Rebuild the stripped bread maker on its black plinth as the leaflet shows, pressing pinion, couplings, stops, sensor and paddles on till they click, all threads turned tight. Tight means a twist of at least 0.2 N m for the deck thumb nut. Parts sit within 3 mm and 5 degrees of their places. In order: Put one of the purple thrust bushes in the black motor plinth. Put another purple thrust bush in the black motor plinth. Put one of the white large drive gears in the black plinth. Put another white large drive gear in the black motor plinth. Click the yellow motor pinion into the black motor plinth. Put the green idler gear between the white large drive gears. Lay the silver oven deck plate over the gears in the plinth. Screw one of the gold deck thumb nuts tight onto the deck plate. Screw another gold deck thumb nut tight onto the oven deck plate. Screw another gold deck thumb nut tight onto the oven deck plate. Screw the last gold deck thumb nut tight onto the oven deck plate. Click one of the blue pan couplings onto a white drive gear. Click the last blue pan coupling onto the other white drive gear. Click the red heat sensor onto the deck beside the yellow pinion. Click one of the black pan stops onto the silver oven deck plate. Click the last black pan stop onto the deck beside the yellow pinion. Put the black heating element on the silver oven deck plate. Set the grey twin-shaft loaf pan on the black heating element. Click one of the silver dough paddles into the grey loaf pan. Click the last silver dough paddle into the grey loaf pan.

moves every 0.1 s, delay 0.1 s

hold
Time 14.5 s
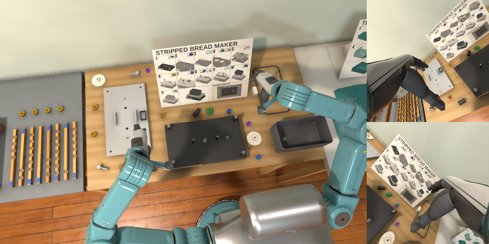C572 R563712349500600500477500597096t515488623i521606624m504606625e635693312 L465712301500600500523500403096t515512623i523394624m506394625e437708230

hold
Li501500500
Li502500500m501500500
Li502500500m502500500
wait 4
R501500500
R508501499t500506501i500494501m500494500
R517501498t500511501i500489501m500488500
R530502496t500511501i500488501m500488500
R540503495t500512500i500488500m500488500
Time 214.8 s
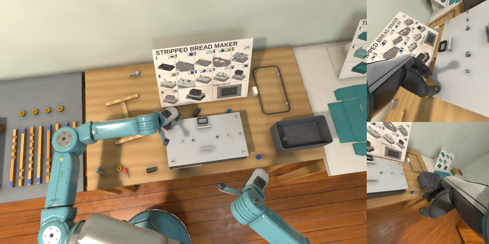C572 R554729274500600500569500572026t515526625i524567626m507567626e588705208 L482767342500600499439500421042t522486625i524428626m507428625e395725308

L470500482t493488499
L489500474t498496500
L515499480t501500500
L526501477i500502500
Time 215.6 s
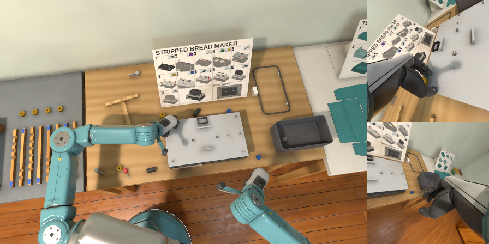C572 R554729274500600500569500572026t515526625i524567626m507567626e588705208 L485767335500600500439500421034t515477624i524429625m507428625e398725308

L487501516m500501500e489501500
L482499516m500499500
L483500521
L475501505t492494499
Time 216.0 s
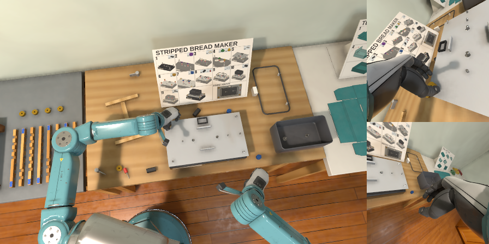C572 R554729273500600500569500572026t515526625i524567626m507567626e588705208 L482767343500600500438500421042t521486625i524429626m507429625e395725308

L470501482t494489499
L489500474500501500500t499496500
L514499480t501499500
L526501477499501500500t502501500
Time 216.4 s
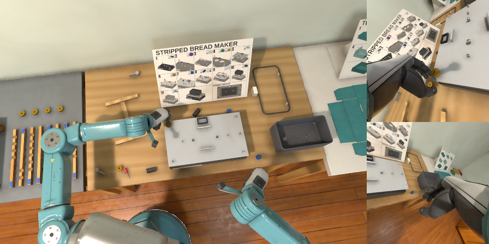C572 R554729274500600500569500572026t515526625i524567626m507567626e588705209 L474767339500600501439501421035t514477624i523426626m507428625e388726308

L525501472e519497502
L524500496i501506499e522497501
L522500525i500501500m500509499e526498501
L506501529m500503500
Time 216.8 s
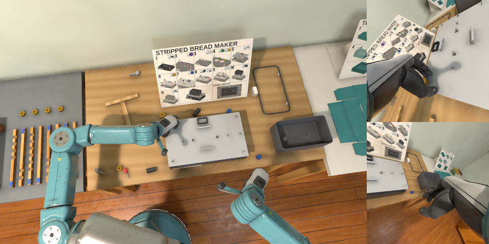C572 R554729274500600500569500572026t515526625i524567626m507567626e588704208 L485767335500600500438500421034t515478624i524430625m507427625e398725308

L488501517i500499500
L482499516
L483500521t494499500
L475501505t491494499
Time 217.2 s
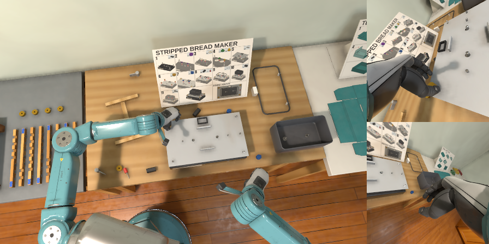C572 R554729273500600500569500572026t515526625i524567626m507567626e588705208 L482767342500600500438500422042t522486625i524429625m507429625e395726308

L470501482t493489499
L489500474500501500500t498495499
L514499480t501499500e510497501
L526501477t502501500e520496503
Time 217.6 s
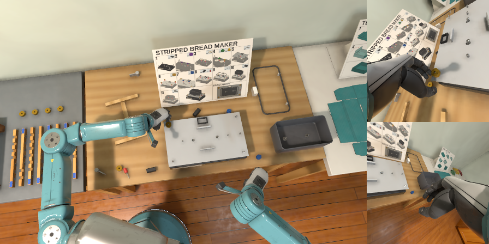C572 R554729274500600500569500572026t515526625i524567626m507567626e588705209 L474767339500600501438501421034t513476624i523425626m507429625e388726308

L524501472i501506499
L524501495i500506499
L523500525i500501500m500509498
L507500529m500503499
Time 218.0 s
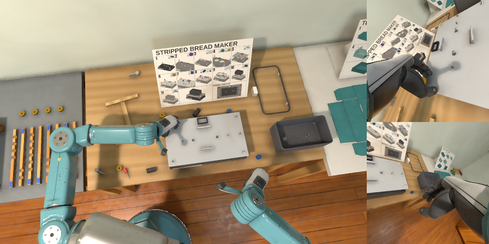C572 R554729274500600500569500572026t515526625i524567626m507567626e588705209 L485768335500600500438500422034t515477624i524430625m507428626e398725308

L488500516
L482500516m500499500
L483501521
L475501506501500500500t492494499e476498498
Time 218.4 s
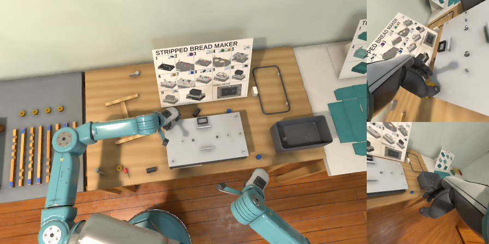C572 R554729273500600500569500572026t515526625i524567626m507567626e588705208 L482768342500600500437500422042t521486625i524429625m507429625e395726308

L470501482t493489499e465498496
L489500474t498496500
L514499479t501499500
L526500477t502501500
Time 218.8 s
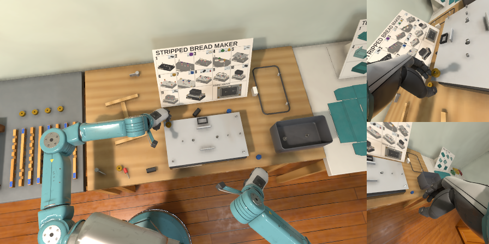C572 R554729274500600500569500572026t515526625i524567626m507567626e588705209 L474768339500600501438501422035t513477624i523425626m507429625e388726308

L525500472499502500500i501506499
L524500496i500506499
L523501525i500501500m500509498
L507501529
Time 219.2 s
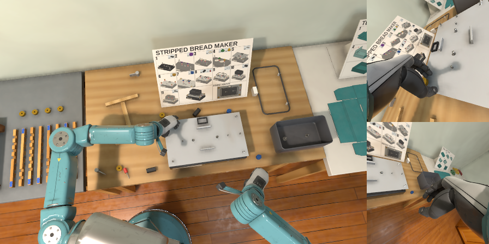C572 R554729274500600500569500572026t515526625i524567626m507567626e588705208 L485768335500600501437501422034t515478624i524430625m506427625e398726308

L488501516m500501500e491498500
L482500516
L483500521
L475501506t491495500
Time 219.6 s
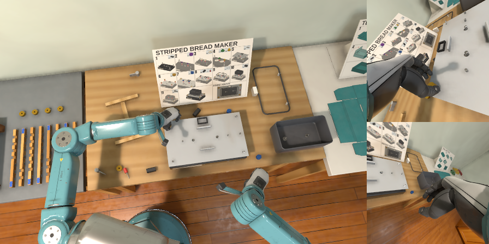C572 R554729273500600500569500572026t515526625i524567626m507567626e588705208 L482768342500600500437500423041t521486625i524429625m506429625e394726308

L470500483t493489499m500499500
L489500474500501500500t498495500
L514500479t501499500
L526501476t502501500
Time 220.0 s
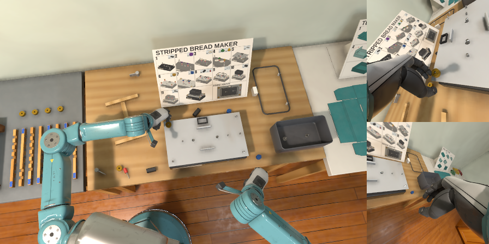C572 R554729274500600500569500572026t515526625i524567626m507567626e588705209 L474768339501600501437501422035t513477624i523425626m506428625e388726308

L524501472i501506499e519496502
L524500496i500506499
L523500525i500501500m500509499
L507501529
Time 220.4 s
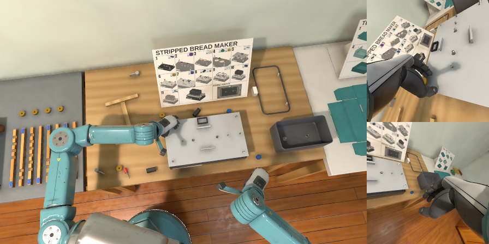C572 R554729274500600500569500572026t515526625i524567626m507567626e588705208 L485768335500600500436501423034t515478624i524430625m506427625e398726308

L488501517m500501500
L482499516
L483500521m500499500
L475501506t491494499
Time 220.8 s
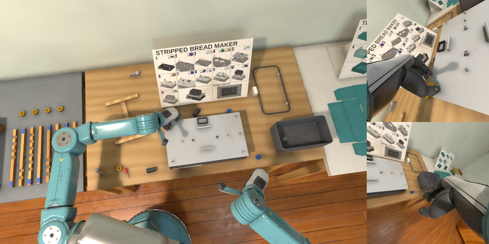C572 R554729273500600500569500572026t515526625i524567626m507567626e588705208 L482768342500600500436500423042t521486625i524429625m506429625e394726308

L470501482t493489499e465498496
L489500474t499496500
L514499479500501500500
L526501476t502501500
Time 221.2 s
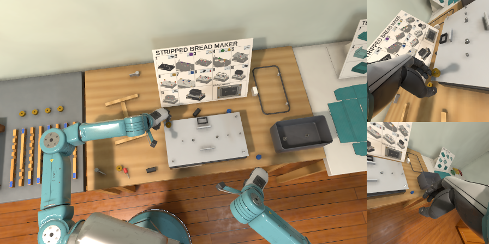C572 R554729274500600500569500572026t515526625i524567626m507567626e588705209 L474768339501600501437501422034t513477624i523426626m506429625e388726308

L525501472i501506499
L524500495i500506499
L525500524i500501500m501509498
L518500527m500503499
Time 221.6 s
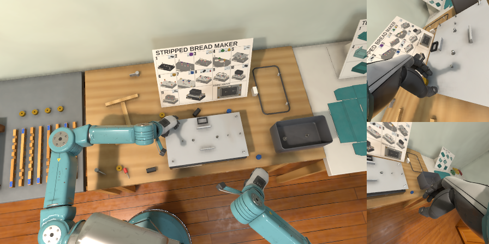C572 R554729274500600500569500572026t515526625i524567626m507567626e588705208 L485768335500600500436501423034t515478624i524430625m506428626e398726308

Li500499500
Lm500499500
L500500500
hold
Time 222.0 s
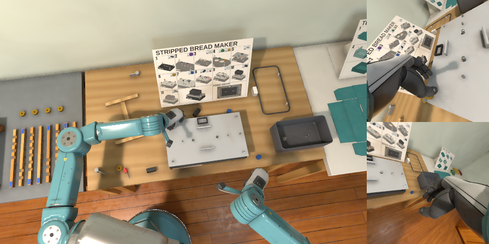C572 R554729274500600500569500572026t515526625i524567626m507567626e588705208 L488768340501600500435500424034t515478624i524429625m506429625e400726308

hold
hold
L489500502
L480500506
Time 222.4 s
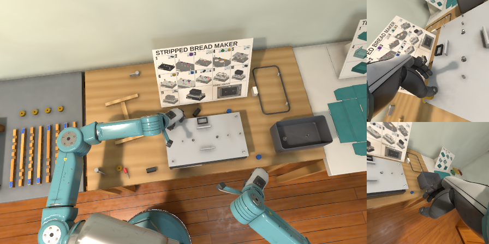C572 R554729274500600500569500572026t515526625i524567626m507567626e588705208 L488768340501600500435501424034t515478624i524429625m507429625e399726308

L480500516e485497500
L483500522
L475500506t491494499
L470500483t492488499
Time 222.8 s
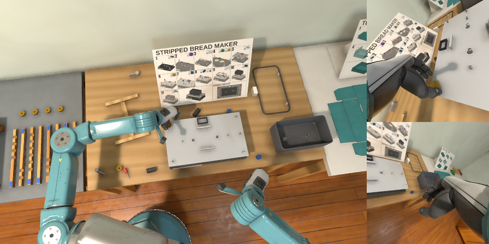C572 R554729274500600500569500572026t515526625i524567626m507567626e588705209 L480768345500600500436500423040t517484625i524429625m507429625e391726308

L488500474t498495499
L513500479t501499500
L525501476t502501500
L525501472499502501500
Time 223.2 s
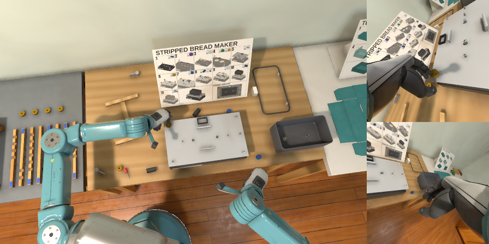C572 R554729274500600500569500572026t515526625i524567626m507567626e588705209 L477768337501600501436501423036t514476624i523423626m507428625e390727308

L525500494i500507499
L525500522i500502500m501510498e528497501
L508500528e511497500
L488501518500501499500i500499500m500501500e490499500
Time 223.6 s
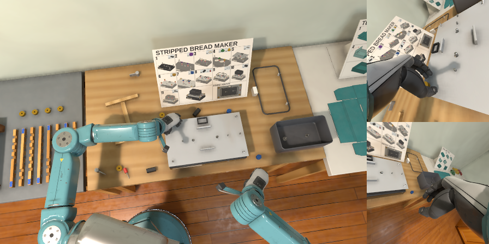C572 R555729274500600500569500572026t515526625i524567626m507567626e588704208 L487768338499600500435500424033t515477624i524430625m507429625e398726308

L482500517
L483500522
L474500507t490497499
L466500487t489490499
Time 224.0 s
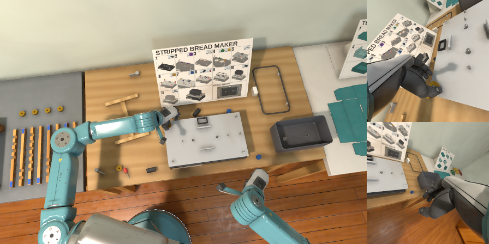C572 R555729274500600500569500572026t515526625i524567626m507567626e588705208 L480768344500600500435500424042t520486625i524429625m507429625e391726308

L488500475t496494499
L514499479t500498500
L526501475
L522501472i501507499
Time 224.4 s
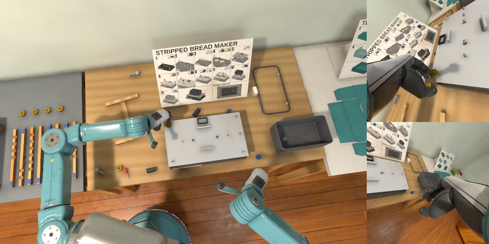C572 R554729274500600500569500572026t515526625i524567626m507567626e588705209 L478768337501600501435501424036t514477624i524423626m507428625e390727308

L510500493t501501500
L500500520i500501500m500510498e504497500
L497500524m499508498
Lm499504499
